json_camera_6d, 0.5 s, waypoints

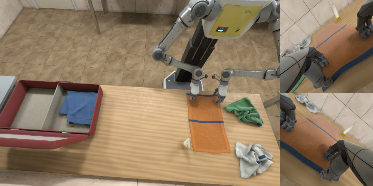R 456 29 1223, -1 46 89, -6 88 -46, 45, tips 14 21 135, 25 82 136, 7 81 136, -11 82 132. L 650 41 1219, -1 47 88, 7 -88 47, 44, tips 14 -21 134, 25 -81 135, 6 -81 135, -11 -82 131. Base. Camera 1117, 1 -45 -89
{"right": {"position": [0.456, 0.029, 1.223], "rotation": [0.998, 0.063, -0.018, -0.065, 0.884, -0.463], "gripper": 0.045, "thumb": [0.014, 0.021, 0.135], "index": [0.025, 0.082, 0.136], "middle": [0.007, 0.081, 0.136], "ring": [-0.011, 0.082, 0.132]}, "left": {"position": [0.650, 0.041, 1.219], "rotation": [-0.998, -0.064, 0.020, 0.066, -0.883, 0.466], "gripper": 0.044, "thumb": [0.014, -0.021, 0.134], "index": [0.025, -0.081, 0.135], "middle": [0.006, -0.081, 0.135], "ring": [-0.011, -0.082, 0.131]}, "base": [0.000, 0.000, 0.000]}

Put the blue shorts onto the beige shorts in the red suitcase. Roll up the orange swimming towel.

{"right": {"position": [0.456, 0.029, 1.223], "rotation": [0.998, 0.065, -0.018, -0.066, 0.885, -0.460], "gripper": 0.029, "thumb": [0.015, 0.030, 0.135], "index": [0.025, 0.073, 0.136], "middle": [0.007, 0.073, 0.136], "ring": [-0.011, 0.073, 0.132]}, "left": {"position": [0.650, 0.042, 1.220], "rotation": [-0.998, -0.064, 0.019, 0.065, -0.883, 0.465], "gripper": 0.032, "thumb": [0.015, -0.027, 0.134], "index": [0.025, -0.074, 0.135], "middle": [0.006, -0.074, 0.135], "ring": [-0.011, -0.074, 0.131]}, "base": [0.000, 0.000, 0.000]}
